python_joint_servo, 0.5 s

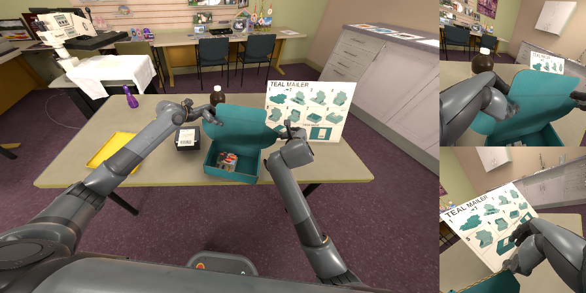R joints 4 15 -20 117 -27 -70 113, 608 -222 876, 75 33 -58, 39 -92 -1, 42, tips 16 19 124, 26 77 125, 6 78 125, -15 78 121. L joints 29 41 -26 106 69 -49 49, 621 50 906, -11 -81 -58, -99 14 -1, 0, tips 17 -38 123, 24 -51 125, 6 -51 124, -13 -50 122. Torso joints 557. Base. Head 6 49. Camera 127 7 1309, 66 6 -75, 10 -100 0
right.servo_j([0.075, 0.258, -0.342, 2.039, -0.467, -1.215, 1.966])
right.gripper.move(0.042)
right.move_thumb(0.016, 0.019, 0.124)
right.move_index(0.026, 0.077, 0.125)
right.move_middle(0.006, 0.078, 0.125)
right.move_ring(-0.015, 0.078, 0.121)
left.servo_j([0.513, 0.715, -0.446, 1.857, 1.209, -0.850, 0.858])
left.gripper.move(0.000)
left.move_thumb(0.017, -0.038, 0.123)
left.move_index(0.024, -0.051, 0.125)
left.move_middle(0.006, -0.051, 0.124)
left.move_ring(-0.013, -0.050, 0.122)
torso.move(0.557)
base.move(0.000, 0.000, 0.000)
head.move(0.097, 0.850)

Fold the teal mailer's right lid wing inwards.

right.servo_j([0.111, 0.222, -0.521, 2.011, -0.745, -1.531, 2.256])
right.gripper.move(0.049)
right.move_thumb(0.017, 0.011, 0.124)
right.move_index(0.026, 0.078, 0.125)
left.servo_j([0.512, 0.711, -0.453, 1.852, 1.203, -0.850, 0.861])
left.move_thumb(0.020, -0.064, 0.112)
left.move_index(0.023, -0.037, 0.118)
left.move_middle(0.006, -0.044, 0.121)
left.move_ring(-0.013, -0.045, 0.119)
base.move(0.000, 0.000, 0.001)
head.move(0.095, 0.849)
